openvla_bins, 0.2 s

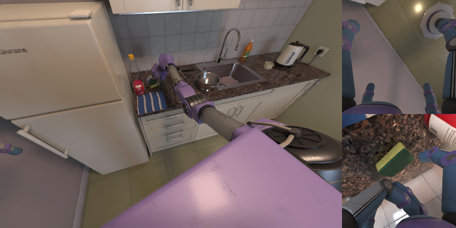R -139 -305 988, -41 16 90, -51 -86 -8, 0, tips 0 35 115, 67 0 179, 0 -7 139, -67 0 179. L -563 151 304, 0 66 75, 87 -38 33, 195, tips 0 110 179, 110 0 179, 0 -110 179, -110 0 179. Camera 617, 0 -66 -75

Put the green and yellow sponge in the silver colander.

125 135 141 128 129 127 0 128 128 128 128 128 128 128 128 128 128 128 128 128 128 128 128 128 128 255 128 128 128 128 128 128 128 128 128 128 128 128
